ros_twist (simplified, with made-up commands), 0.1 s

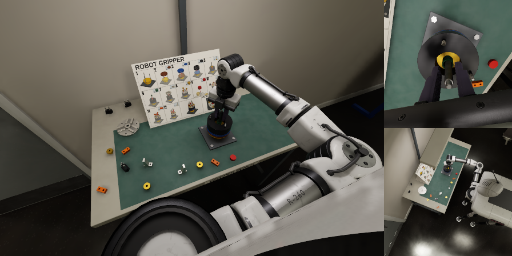R 626 -304 981, -1 0 -100, -82 -57 1, 24. Base. Head -21 51. Camera 241 -27 1467, 59 -22 -78, -36 -93 0

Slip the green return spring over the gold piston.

twist: {linear: {x: 0.003, y: 0.003, z: 0.172}, angular: {x: 0.00, y: 0.00, z: 0.00}}
gripper: {position: 0.024}
cmd_vel: {linear: {x: 0.000, y: 0.000}, angular: {z: 0.00}}
head: {pan: 0.00, tilt: 0.00}
